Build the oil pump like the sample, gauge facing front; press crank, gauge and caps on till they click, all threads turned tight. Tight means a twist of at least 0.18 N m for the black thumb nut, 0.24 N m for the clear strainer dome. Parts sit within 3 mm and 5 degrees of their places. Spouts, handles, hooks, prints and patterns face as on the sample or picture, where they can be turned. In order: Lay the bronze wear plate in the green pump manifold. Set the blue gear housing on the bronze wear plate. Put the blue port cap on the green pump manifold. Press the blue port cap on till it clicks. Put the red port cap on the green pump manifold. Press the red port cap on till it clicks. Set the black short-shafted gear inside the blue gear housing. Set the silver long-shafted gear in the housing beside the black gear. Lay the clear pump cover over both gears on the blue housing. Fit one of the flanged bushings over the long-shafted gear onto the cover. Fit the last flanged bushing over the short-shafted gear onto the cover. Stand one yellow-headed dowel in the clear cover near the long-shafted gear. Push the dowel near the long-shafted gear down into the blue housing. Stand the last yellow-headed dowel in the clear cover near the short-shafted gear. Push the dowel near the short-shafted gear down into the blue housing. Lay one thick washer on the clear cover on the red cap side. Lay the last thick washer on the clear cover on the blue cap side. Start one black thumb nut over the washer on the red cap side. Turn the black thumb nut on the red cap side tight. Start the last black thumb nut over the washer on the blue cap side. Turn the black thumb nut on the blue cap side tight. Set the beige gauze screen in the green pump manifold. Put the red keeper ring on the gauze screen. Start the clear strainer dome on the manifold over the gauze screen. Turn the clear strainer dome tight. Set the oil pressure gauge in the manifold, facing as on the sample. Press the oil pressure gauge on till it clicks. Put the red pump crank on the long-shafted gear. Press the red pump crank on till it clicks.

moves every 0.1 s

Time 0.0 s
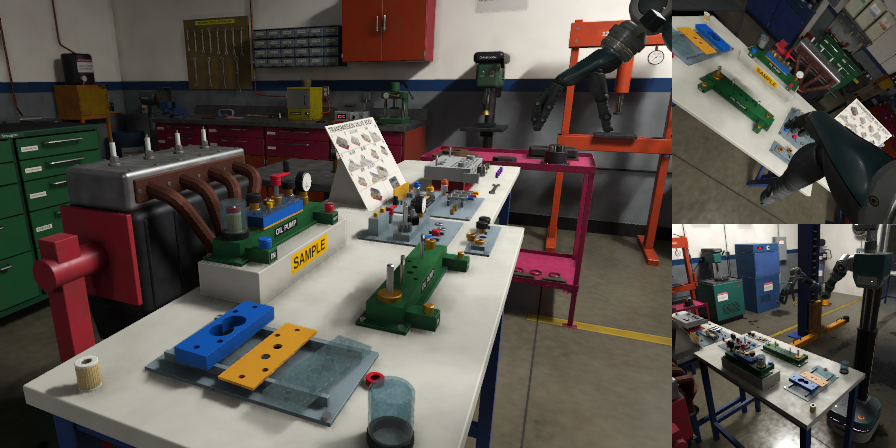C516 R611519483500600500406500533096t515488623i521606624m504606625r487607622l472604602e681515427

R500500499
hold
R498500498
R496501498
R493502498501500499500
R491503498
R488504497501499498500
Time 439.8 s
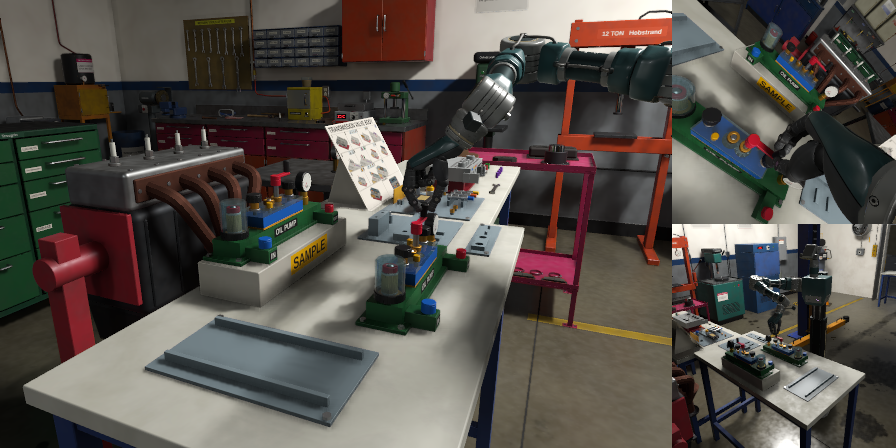C516 R544557485500600500406500533010t516534625i524558626m507559626r490541561l478541555e608488547

R501490499t499492500i500510500m500509500r500500502l501500501
R502482498t500488499i500514499m500513499l500500502
R506474493t500484500i500517500m500516500r500500502
R510471488t500482500i500517500m500516500r500500502l500500502
R511476486t500482500i500517500m500517500r500500502
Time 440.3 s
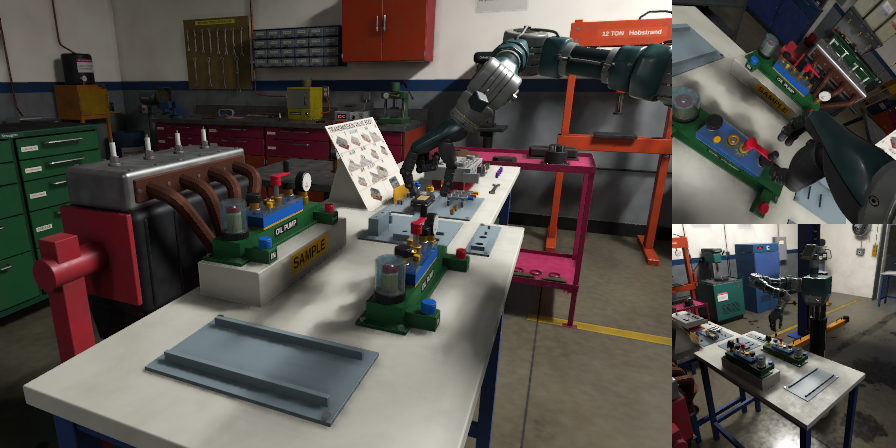C516 R546549484500600500406500533041t515519624i524575626m507575626r490541563l478540557e609483547

R511484487t500488500r500500502
R507491491l500499501
R504496495
R502498497
Rl501499501
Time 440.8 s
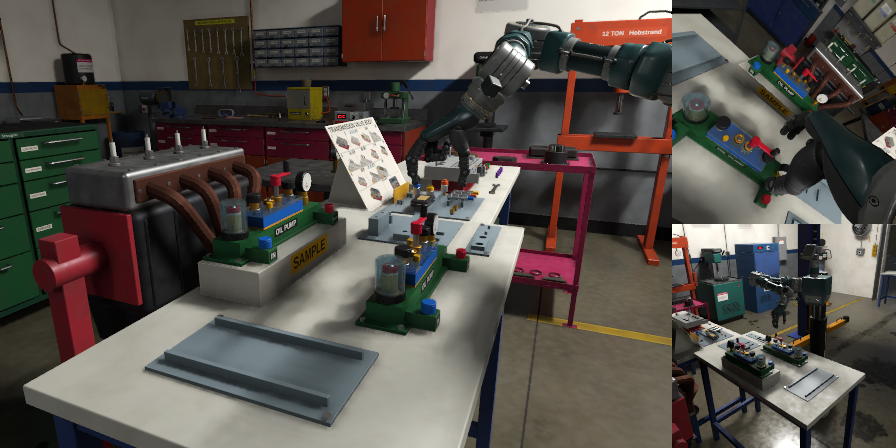C516 R549543479500600500406500533070t515504625i524589625m507590625r490541565l478540559e608480545

hold
hold
hold
hold
hold
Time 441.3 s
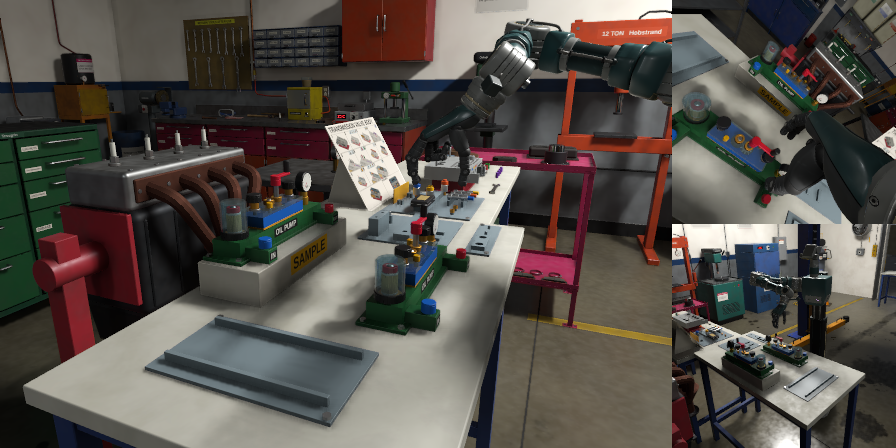C516 R549543479500600500406500533070t515504625i524589625m507590625r490541566l479539560e608480545

hold
hold
hold
hold
hold
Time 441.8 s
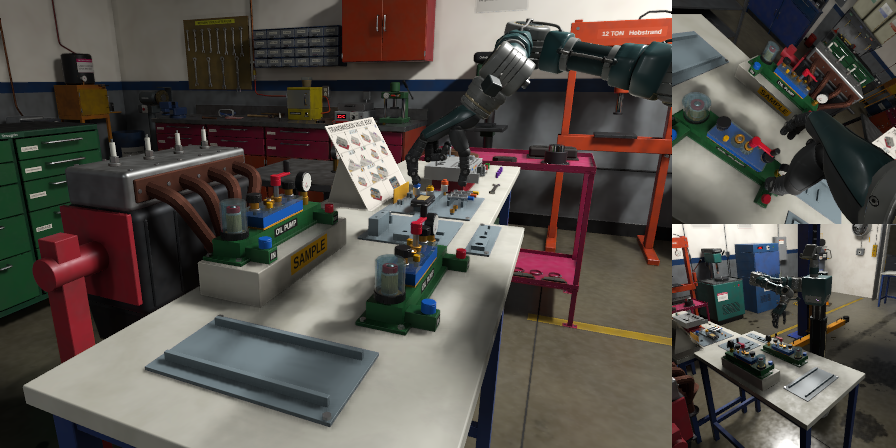C516 R549543479500600500406500533070t515504625i524589625m507590625r490541566l479539560e608480545

done
